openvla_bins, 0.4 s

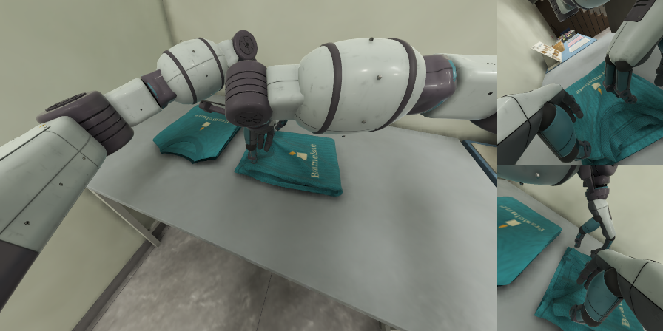R 31 -45 525, 0 70 71, 43 -64 63, 48, tips 21 24 153, 30 92 155, 6 92 154. L 79 -163 636, 0 70 72, -95 -21 21, 52, tips 21 -22 153, 30 -94 154, 6 -94 154. Base. Head 2 46. Camera 1222, 0 -70 -72

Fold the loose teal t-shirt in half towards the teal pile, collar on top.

128 130 131 128 128 128 102 128 128 128 128 128 128 128 128 128 128 130 130 128 128 128 111 128 128 128 128 128 128 128 128 128 128 128 128 128 128
